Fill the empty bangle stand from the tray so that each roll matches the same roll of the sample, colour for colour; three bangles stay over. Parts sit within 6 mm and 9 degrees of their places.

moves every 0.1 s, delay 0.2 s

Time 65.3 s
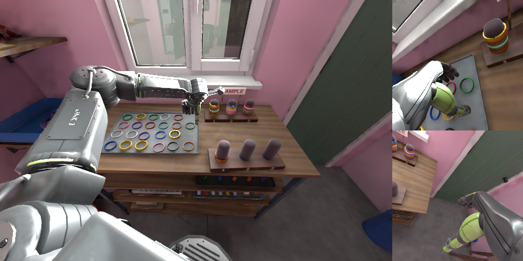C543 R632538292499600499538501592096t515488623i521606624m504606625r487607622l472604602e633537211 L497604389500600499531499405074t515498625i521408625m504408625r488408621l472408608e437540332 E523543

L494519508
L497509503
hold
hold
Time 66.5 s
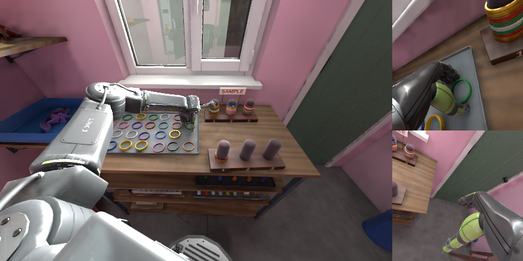C543 R632538292499600499538501592096t515488623i521606624m504606625r487607622l472604602e633537211 L493621395500600500530500405061t515492625i521416625m504416625r488417621l473418611e438548333 E523543

Lt500496500i500505500m500505500r500505500l499497498
Lt500496500i500505500m500505500r500505500l499492498
L499498498t500501500i500505500m500499500r500505500
L500490496t499500500i500501500m501500500r500502500
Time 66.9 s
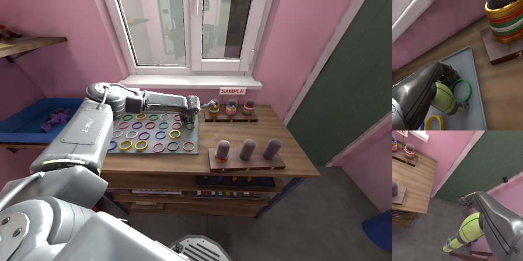C543 R632538292499600499538501592096t515488623i521606624m504606625r487607622l472604602e633537211 L493621395500600501530501405055t515489625i521419625m504420625r488423621l473417611e438548333 E523543

L501479492t500494500i500501500m501501500
L505467482t500488499i500502500m500503500
L510461471t501486499i500505500
L515462462t501489499m500504499
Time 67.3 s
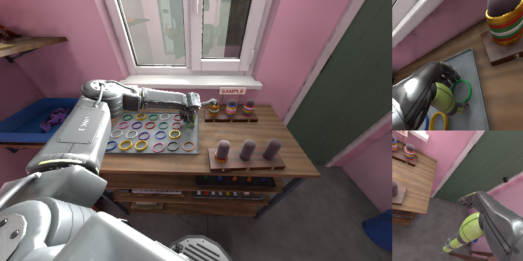C543 R632538292499600499538501592096t515488623i521606624m504606625r487607622l472604602e632537211 L494615393500600500530500405054t515489625i521419625m504420625r488425621l472410609e437546332 E523543

L518468457499499501500t501489499i500508499m500506499r500501500e505478497
L521471455
L522475455
L525479454
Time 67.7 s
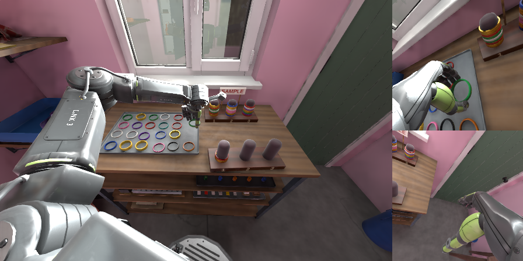C543 R632538292499600499538501592096t515488623i521606624m504606625r487607622l472604602e633537211 L502599374500600500531500405052t516487624i521420625m504420625r488426621l472410609e437535331 E523543

L527482453
L530485453
L532488455
L533492459
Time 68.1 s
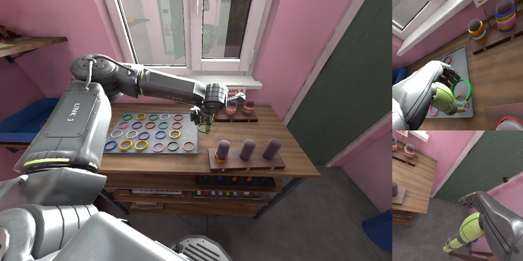C543 R632538292499600499538501592096t515488623i521606624m504606625r487607622l472604602e632537211 L514591354500600500531500405052t516488624i521420625m504420625r488426621l472410609e446529331 E523543

L533495463500500500500
L526498472
L517499482
L507499492
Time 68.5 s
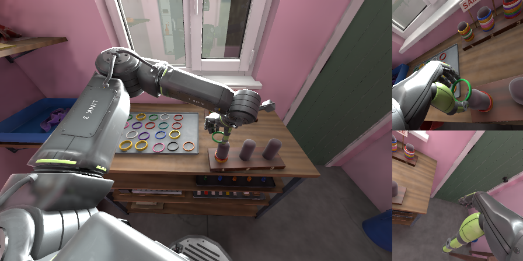C543 R632538292499600499538501592096t515488623i521606624m504606625r487607622l472604602e632537212 L528589339500600501531501405052t516488624i521420625m504420625r488426621l472410609e462527330 E523543

L501499497
hold
hold
L499506500
